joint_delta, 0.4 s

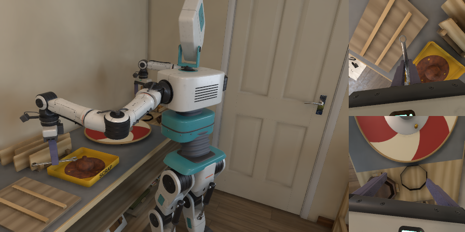R joints 92 12 -86 56 89 -95 -53, 587 -92 161, 0 0 -100, 99 12 0, 128. L joints 103 124 -93 100 -95 98 46, 161 649 133, 1 -1 -100, 94 -33 1, 12. Torso joints 380. Base. Camera -810 904 684, 68 -64 -35, -67 -74 5

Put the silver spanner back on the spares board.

R499500499501499501501500 L500574526378463506619488 T501 B500500500
